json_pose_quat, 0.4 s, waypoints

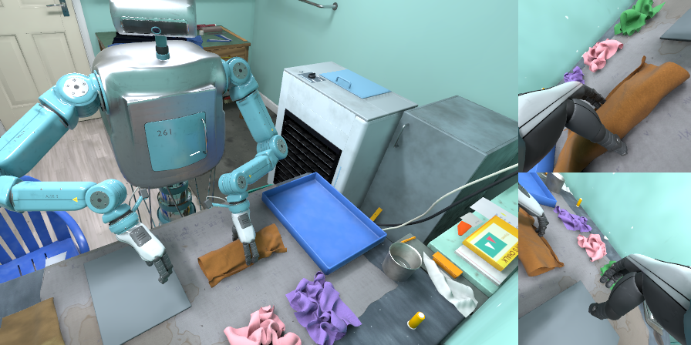R 488 -197 132, 8 3 -100, 94 34 9, 45, tips 15 17 124, 21 76 125, 4 77 125. L 472 66 17, 0 0 -100, -100 0 0, 83, tips 15 2 126, 21 -96 126, 4 -96 125. Base. Camera 945 -253 814, -62 46 -64, 53 84 9
{"right": {"position": [0.488, -0.197, 0.132], "rotation": [0.024, 0.575, 0.817, 0.035], "gripper": 0.045, "thumb": [0.015, 0.017, 0.124], "index": [0.021, 0.076, 0.125], "middle": [0.004, 0.077, 0.125]}, "left": {"position": [0.472, 0.066, 0.017], "rotation": [0.001, 0.706, -0.708, 0.000], "gripper": 0.083, "thumb": [0.015, 0.002, 0.126], "index": [0.021, -0.096, 0.126], "middle": [0.004, -0.096, 0.125]}, "base": [0.000, 0.000, 0.000]}

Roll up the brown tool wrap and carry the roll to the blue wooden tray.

{"left": {"position": [0.474, 0.066, 0.017], "gripper": 0.075, "thumb": [0.015, -0.002, 0.125], "index": [0.021, -0.091, 0.126], "middle": [0.004, -0.091, 0.125]}}
